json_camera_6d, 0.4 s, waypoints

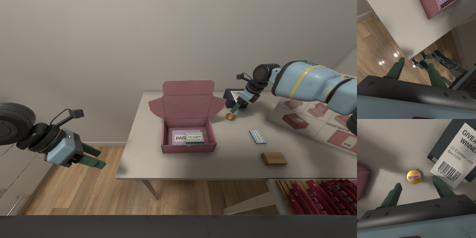R 317 -67 642, -15 55 82, 70 -52 48, 80. L -262 128 388, 43 58 69, 67 32 -67, 60. Base. Head 0 48. Camera 516, 0 -67 -74
{"right": {"position": [0.317, -0.067, 0.642], "rotation": [-0.693, -0.651, 0.309, 0.705, -0.523, 0.480], "gripper": 0.080}, "left": {"position": [-0.262, 0.128, 0.388], "rotation": [0.610, -0.751, 0.252, 0.667, 0.316, -0.675], "gripper": 0.060}, "base": [0.000, 0.000, 0.000], "head": [-0.001, 0.837]}

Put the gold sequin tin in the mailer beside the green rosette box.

{"right": {"position": [0.304, -0.021, 0.691], "rotation": [-0.696, -0.650, 0.304, 0.701, -0.527, 0.480], "gripper": 0.080}, "left": {"position": [-0.262, 0.128, 0.388], "rotation": [0.610, -0.751, 0.252, 0.667, 0.316, -0.675], "gripper": 0.060}, "base": [0.000, 0.000, 0.000], "head": [-0.001, 0.837]}
